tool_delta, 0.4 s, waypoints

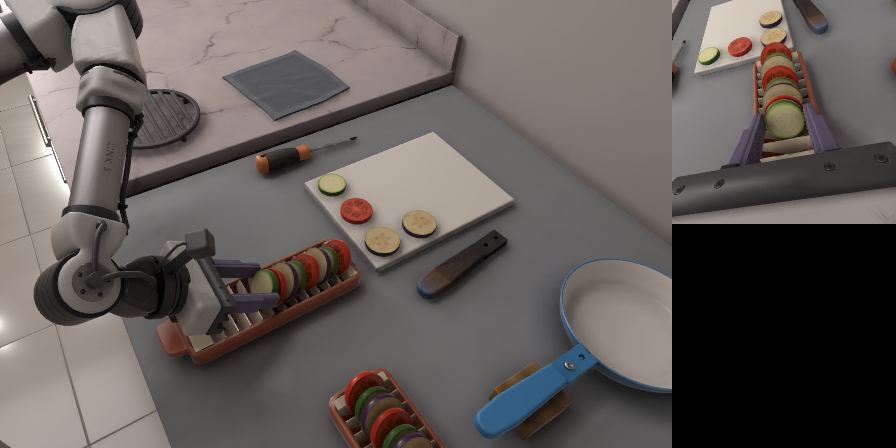R -84 541 382, 70 57 44, 53 0 -85, 45. Base. Camera 593, 2 74 67, 100 -3 0

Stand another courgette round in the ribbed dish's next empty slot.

R491500500500500500515 B500500500
